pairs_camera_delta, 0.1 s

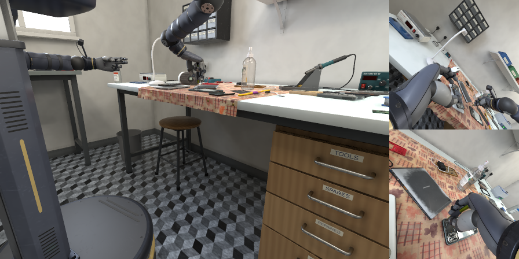R 13 -254 975, 16 93 34, 96 -22 15, 2, tips 15 38 123, 24 57 125, 5 55 124, -10 42 57, -21 41 52. L -383 -367 1048, 97 7 -23, -24 28 -93, 35, tips 15 -22 124, 24 -72 125, 6 -72 125, -10 -40 66, -22 -39 59. Base. Camera 856, 0 -96 -29

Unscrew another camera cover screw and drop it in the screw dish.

R: position x=+1 y=+7 z=+0 rotation rx=-0.7 ry=-8.7 rz=-2.5 grip=-2 thumb thumb_x=+2 thumb_y=+16 thumb_z=-6 index index_x=-2 index_y=-9 index_z=-3 middle middle_x=+0 middle_y=-6 middle_z=-3 ring ring_x=-1 ring_y=+1 ring_z=-1 little little_x=+0 little_y=+0 little_z=+0 | L: position x=+1 y=+0 z=+1 rotation rx=+0.0 ry=+0.0 rz=+0.1 grip=-1 thumb thumb_x=+0 thumb_y=+0 thumb_z=+0 index index_x=+0 index_y=+0 index_z=+0 middle middle_x=+0 middle_y=+0 middle_z=+0 ring ring_x=+0 ring_y=+0 ring_z=+0 little little_x=+0 little_y=+0 little_z=-1 | base forward=+0 left=+0 turn_left=+0.0
